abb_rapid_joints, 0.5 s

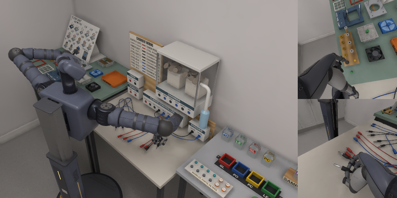R joints 81 77 -112 90 -61 81 95, 313 -437 835, -41 -21 -89, -15 98 -16, 0, tips 18 37 105, 18 59 107, 7 44 63, -10 42 56, -22 41 51. L joints -12 115 14 126 -81 76 -42, 413 340 1057, 17 -49 -85, 0 -87 50, 72, tips 15 12 123, 16 -106 124, 6 -44 74, -10 -40 66, -21 -39 60. Torso joints 701. Base. Camera -743 -964 2133, 69 40 -61, 51 -86 1
T_ROB_R: MoveAbsJ [81.0,76.8,-112.4,89.7,-61.1,81.1,94.6], vmax, fine, tool0;
T_ROB_R: g_MoveTo 0.0;
T_ROB_R: Set_thumb [18.1,36.8,105.2];
T_ROB_R: Set_index [18.4,58.5,107.0];
T_ROB_R: Set_middle [6.8,44.4,62.5];
T_ROB_R: Set_ring [-9.9,41.6,56.2];
T_ROB_R: Set_little [-21.6,40.9,51.1];
T_ROB_L: MoveAbsJ [-12.0,114.6,14.2,126.2,-80.8,75.6,-42.4], vmax, fine, tool0;
T_ROB_L: g_MoveTo 72.1;
T_ROB_L: Set_thumb [15.1,12.3,123.0];
T_ROB_L: Set_index [15.5,-105.6,123.8];
T_ROB_L: Set_middle [6.2,-44.1,73.9];
T_ROB_L: Set_ring [-9.9,-40.2,66.2];
T_ROB_L: Set_little [-21.0,-39.1,59.5];
Set_torso [701.4];
Set_base [0.0,0.0,0.0];

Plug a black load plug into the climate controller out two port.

T_ROB_R: MoveAbsJ [91.5,67.4,-115.3,106.6,-84.4,86.7,106.9], vmax, fine, tool0;
T_ROB_R: Set_thumb [20.4,54.7,94.1];
T_ROB_R: Set_index [22.4,39.4,94.9];
T_ROB_R: Set_middle [6.7,45.2,61.2];
T_ROB_R: Set_ring [-10.8,43.5,54.6];
T_ROB_R: Set_little [-21.9,42.7,49.5];
T_ROB_L: MoveAbsJ [-11.9,114.6,14.2,126.2,-80.7,75.6,-42.4], vmax, fine, tool0;
T_ROB_L: g_MoveTo 71.6;
T_ROB_L: Set_thumb [15.1,12.0,123.1];
T_ROB_L: Set_index [15.7,-105.7,124.2];
T_ROB_L: Set_middle [6.1,-44.1,73.8];
T_ROB_L: Set_ring [-10.0,-40.3,65.7];
T_ROB_L: Set_little [-21.6,-39.1,60.1];
